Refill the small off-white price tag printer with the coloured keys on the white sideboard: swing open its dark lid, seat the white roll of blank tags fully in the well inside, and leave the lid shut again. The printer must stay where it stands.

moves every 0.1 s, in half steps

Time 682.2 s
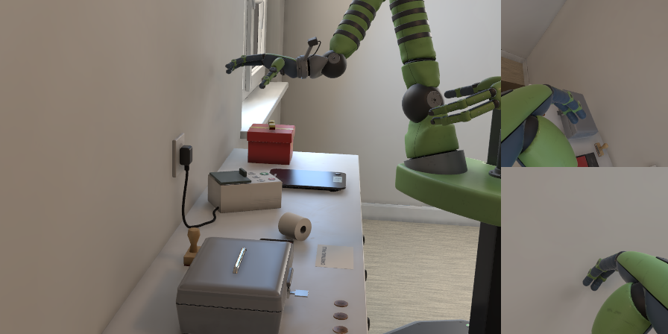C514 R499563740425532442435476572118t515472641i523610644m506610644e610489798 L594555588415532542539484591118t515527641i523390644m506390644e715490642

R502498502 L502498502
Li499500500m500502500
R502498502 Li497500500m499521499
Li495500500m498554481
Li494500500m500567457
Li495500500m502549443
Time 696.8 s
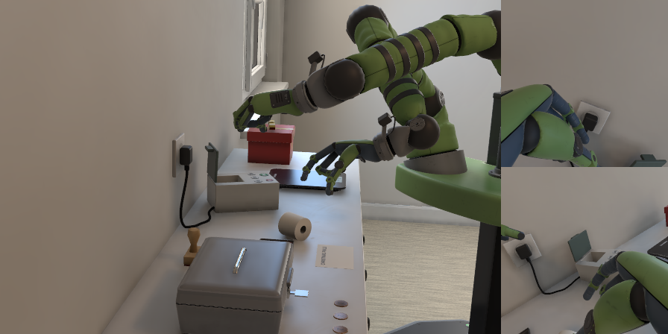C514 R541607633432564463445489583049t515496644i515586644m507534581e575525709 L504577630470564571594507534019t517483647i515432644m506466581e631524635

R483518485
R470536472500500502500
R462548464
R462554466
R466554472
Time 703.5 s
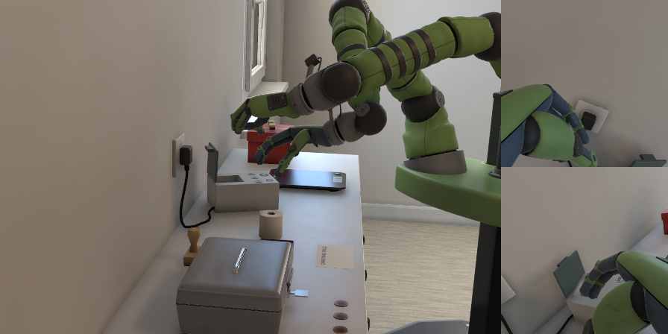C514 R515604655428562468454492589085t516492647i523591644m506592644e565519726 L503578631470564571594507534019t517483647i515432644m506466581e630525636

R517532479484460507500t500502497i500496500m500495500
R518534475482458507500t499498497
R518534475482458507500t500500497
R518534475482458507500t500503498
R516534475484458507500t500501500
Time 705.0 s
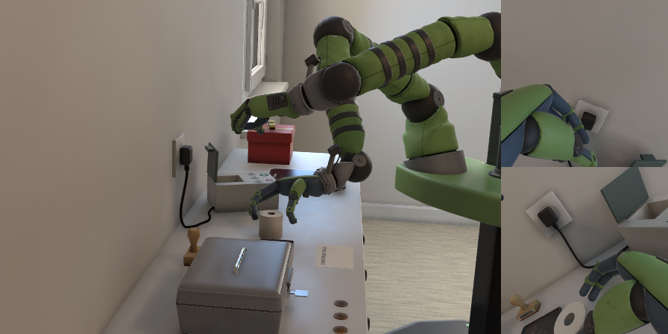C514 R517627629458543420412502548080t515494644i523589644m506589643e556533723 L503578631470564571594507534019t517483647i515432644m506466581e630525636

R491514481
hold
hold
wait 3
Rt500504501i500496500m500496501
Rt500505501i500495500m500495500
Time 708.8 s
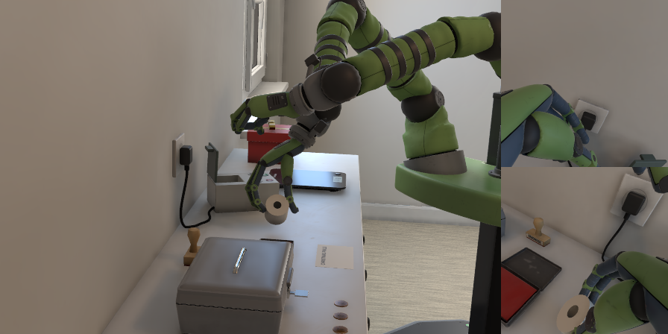C514 R520622633505597478400503492056t515507647i523577644m506578644e564518730 L503578631470564571594507534019t517483647i515432644m506466581e630525636

R510502503538474506500
R510504503538474506500
R510506501540472506500
R512506501539474508500
R514508503539474512500
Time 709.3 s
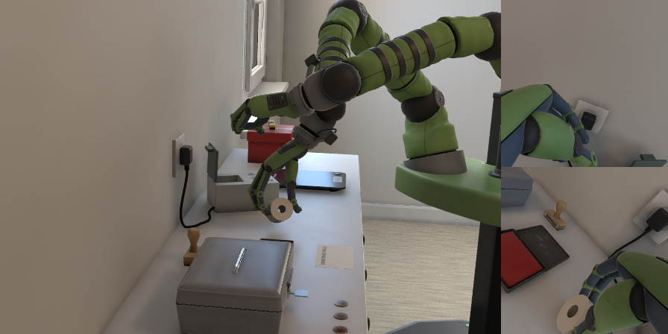C514 R522623635502600506403504474058t515505646i523577644m506578644e564521725 L503578631470564571594507534019t517483647i515432644m506466581e630525636

R516512505537474514500
R514514505537474516500
R516514505537474516500
R514514505535476514500
R514514505531478512500
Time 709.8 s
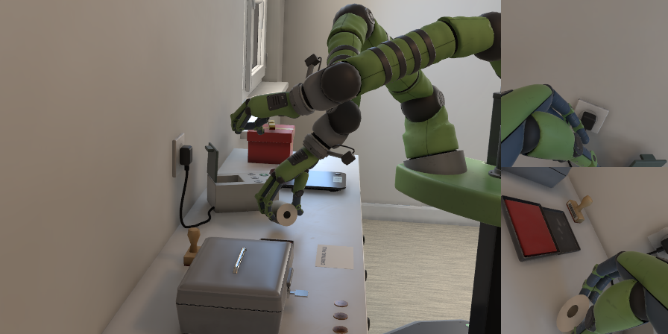C514 R524626638488594531410503457058t515505646i523577644m506578644e567525717 L503578631470564571594507534019t517483647i515432644m506466581e630525636

R510514505523484511500
R508516503514488507500
R504518502508494503500t501507501i500494499m500497499
Rt500502500i500499500m500499500
Rt500499500i500501500m500501500
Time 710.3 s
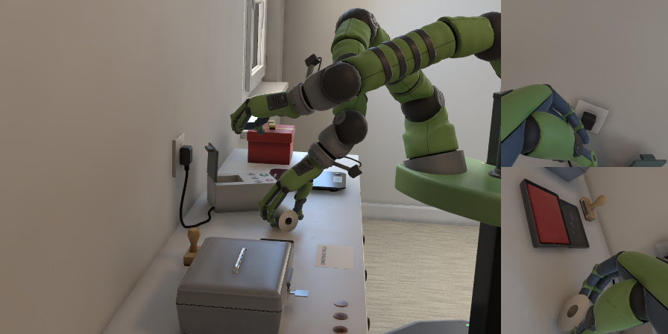C514 R525629638482591539412504452059t515505646i523579644m506579644e569527712 L503578631470564571594507534019t517483647i515432644m506466581e630525636

Rt500498500i500501500m500501500
Rt500498500i500502500m500502500
Rt500498500i500502500m500503500
Rt500494499i500505500m500505500
Rm500503500
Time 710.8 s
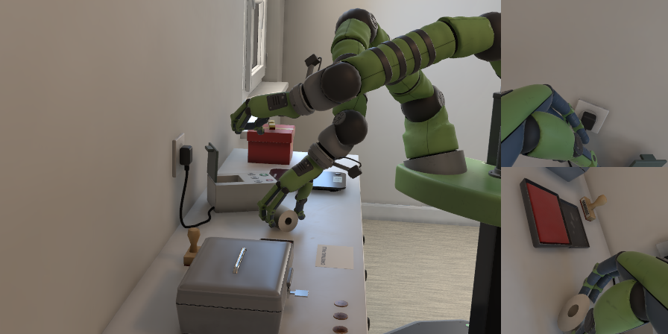C514 R525629638483591539412504452069t515499645i523583644m506584644e568527712 L503578631470564571594507534019t517483647i515432644m506466581e630525636

hold
hold
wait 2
R500482500t500496499i500504500m500504500
R496464498t500498499i500502500m500502500
R494440498496502502500
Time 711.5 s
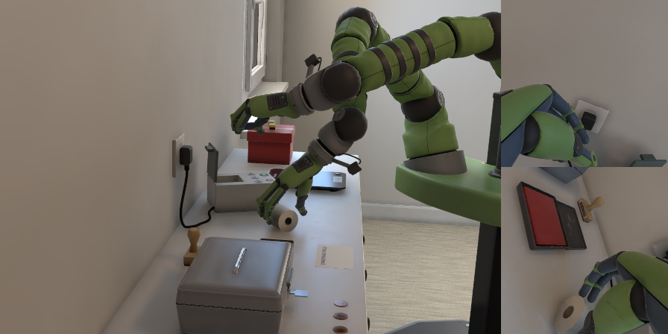C514 R524626638483591539412504452077t515494644i523587644m506586644e569527713 L503578631470564571594507534019t517483647i515432644m506466581e630525636

R494430498494506502500
R500438500484516507500
R506458504479524511500
R512476507471530514500
R513486509469532516500
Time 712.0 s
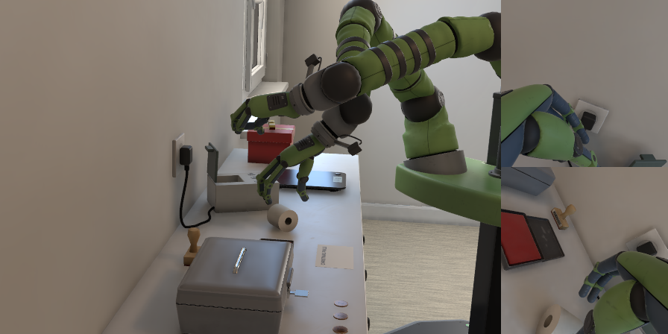C514 R525617638481594529407492465076t515495644i523587644m506586644e571521716 L503578631470564571594507534019t517483647i515432644m506466581e630525636

R513488511469532516500
R515488509469534516500
R517490509469532514500
R515490509469534514500
R515490509469532516500
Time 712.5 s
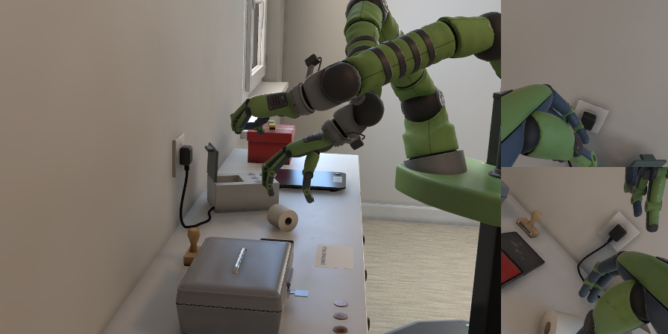C514 R527615639476596512403477491076t515495644i523587644m506586644e575517717 L503578631470564571594507534019t517483647i515432644m506466581e630525636

R515490509469534516500
R517490509469534516500
R517490509469534516500
R517490509469534516500
R517490509469532516500
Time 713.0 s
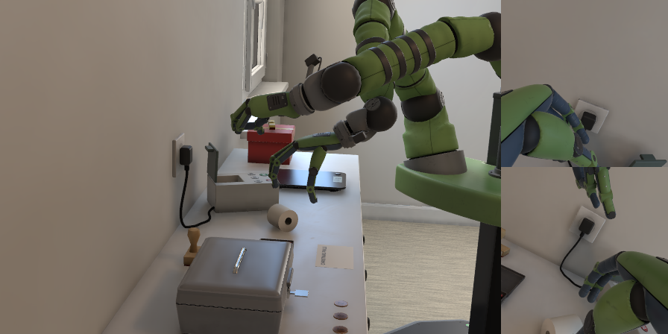C514 R529613640466594497408468521076t515495644i523587644m506586644e579515716 L503578631470564571594507534019t517483647i515432644m506466581e630525636

R516492507469532514500
R515492509469532514500
R516492507469534516500
R516492507469534516500
R516492507469534516500
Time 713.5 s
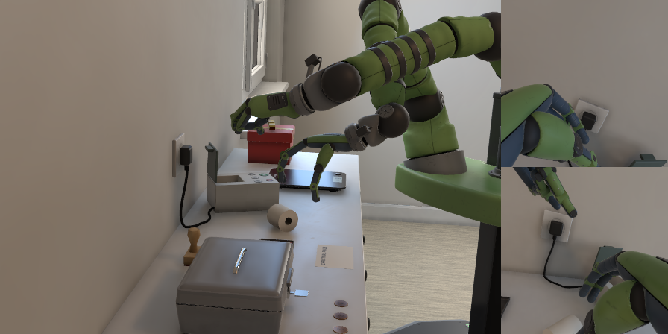C514 R532612640454588485420466549076t515495644i523587644m506586644e583515713 L503578631470564571594507534019t517483647i515432644m506466581e630525636

R516492507469532516500
R516494507469532516500
R516494507469534514500
R518494505469534514500
R516492505469534514500
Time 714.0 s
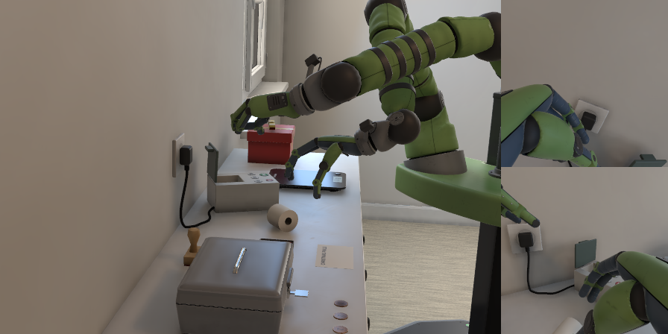C514 R534610641441578479438473574076t515495644i523587644m506586644e586516709 L503578631470564571594507534019t517483647i515432644m506466581e630525636

R516494505469532516500
R516492505469532516500
R516494505471530516500
R514494505473530514500
R510496503479524509500
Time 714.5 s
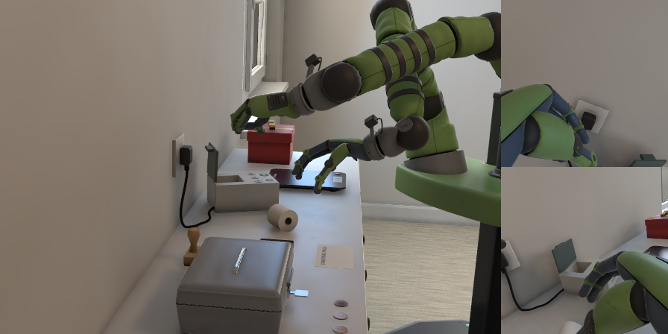C514 R536608642428566478459485590076t515495644i523587644m506586644e589518705 L503578631470564571594507534019t517483647i515432644m506466581e630525636

R508496502482518507500
R506496502
hold
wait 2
Rt500499500i500501500m500499500
Rt500494500i498507500m499486496
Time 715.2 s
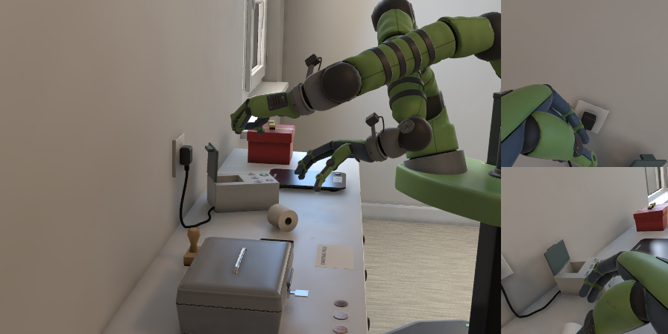C514 R537608642426563478464489593076t515495644i523587644m506586644e590519703 L503578631470564571594507534019t517483647i515432644m506466581e630525636

Rt500486500i495515501m498460474
Rt500483498i493520500m499453455
Rt500481495i494516499m502467452
Rt500489497m502487470
Rm501496487
